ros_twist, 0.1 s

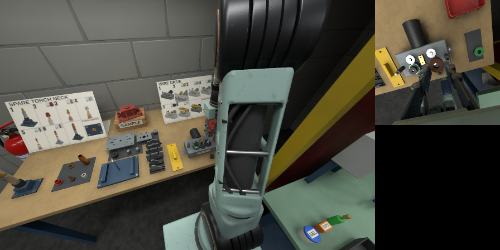R 414 -152 993, 0 0 -100, -2 -100 0, 36. Base. Camera -1 111 1478, 71 -22 -67, -29 -96 0

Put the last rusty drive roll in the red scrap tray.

twist: {linear: {x: 0.154, y: -0.131, z: -0.010}, angular: {x: 0.00, y: 0.00, z: 0.00}}
gripper: {position: 0.000}
cmd_vel: {linear: {x: 0.000, y: 0.000}, angular: {z: 0.00}}
